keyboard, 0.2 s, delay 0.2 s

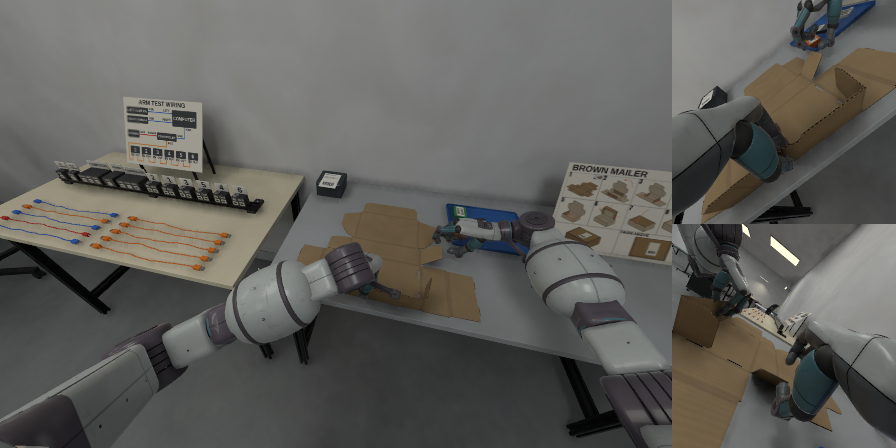R 354 593 557, -52 84 17, -79 -55 27, 21, tips 24 29 133, 25 87 135, 8 54 93. L 89 609 404, 0 100 0, -37 0 -93, 0, tips 22 -40 152, 29 -58 153, 7 -56 150. Base. Camera 655, 0 66 75, 100 0 0

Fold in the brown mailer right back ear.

R> a13 f10 w2 L> f1
